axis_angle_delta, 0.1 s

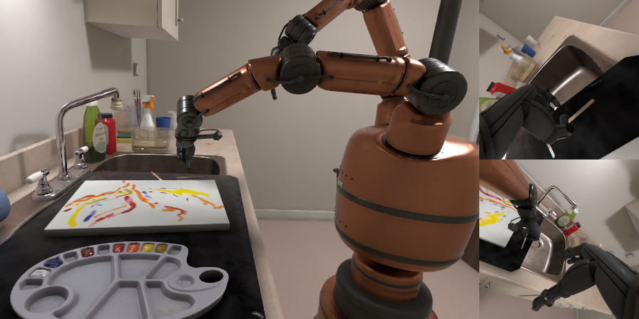R 471 88 279, 0 0 -100, 100 0 0, 81, tips 13 -10 103, 18 89 104, 3 90 105, -11 90 102. L 660 187 45, 0 -1 -100, -56 83 -1, 10, tips 15 -24 90, 14 -55 91, 5 -37 62, -8 -34 55. Camera 259 1031 334, 26 -93 -26, -96 -28 6

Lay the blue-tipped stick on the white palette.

right position: 0.0 0.0 0.0
left position: 0.0 0.0 0.0; rotation: -0.58 0.17 -0.80 0.2; gripper: 1.0; thumb: 0.0 0.0 0.0; index: 0.0 0.0 0.0; middle: 0.0 0.0 0.0; ring: 0.1 0.0 0.0
